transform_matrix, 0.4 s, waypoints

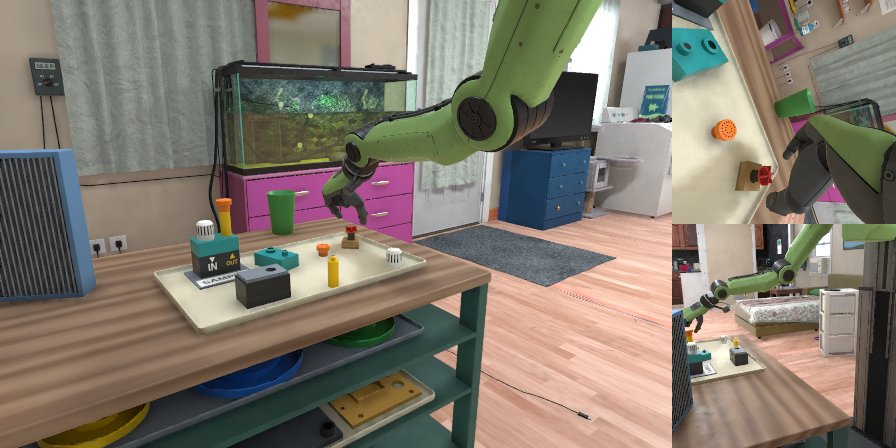R 623 -435 74, 11 -52 -85, 99 13 5, 32, tips 15 14 124, 15 79 125, 6 44 74, -10 40 66. Base. Camera -20 213 302, 70 -66 -26, -69 -73 -1
matrix: -0.083 0.991 0.109 0.623 0.843 0.128 -0.522 -0.435 -0.532 0.049 -0.846 0.074; gripper: 0.032; thumb: 0.015 0.014 0.124; index: 0.015 0.079 0.125; middle: 0.006 0.044 0.074; ring: -0.010 0.040 0.066
base: 0.000 0.000 0.000

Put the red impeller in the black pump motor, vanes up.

matrix: -0.079 0.991 0.110 0.621 0.843 0.125 -0.524 -0.437 -0.533 0.052 -0.845 0.060; gripper: 0.025; thumb: 0.015 0.020 0.124; index: 0.015 0.074 0.125
base: 0.000 0.000 -0.001
